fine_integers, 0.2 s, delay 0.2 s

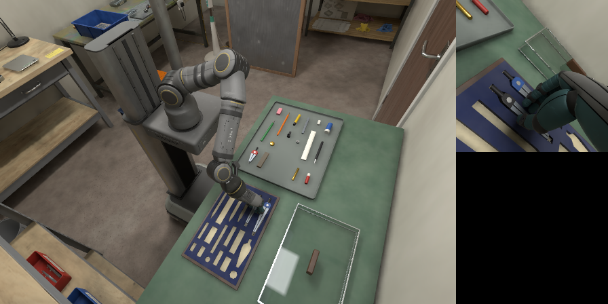R 468 -187 28, 0 3 -100, 100 -1 0, 12, tips 13 26 105, 18 50 106, 4 51 106. Base. Camera 628 -493 799, -37 49 -79, 87 49 -11
46808,-18707,2821,-22145,-21967,-268,1238,1282,2556,10458,1813,5048,10606,355,5061,10585,0,0,0

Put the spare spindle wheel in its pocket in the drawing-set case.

46799,-18683,2796,-22144,-21967,-265,2255,1281,2153,10464,1814,5646,10510,353,5644,10494,7,-11,-1
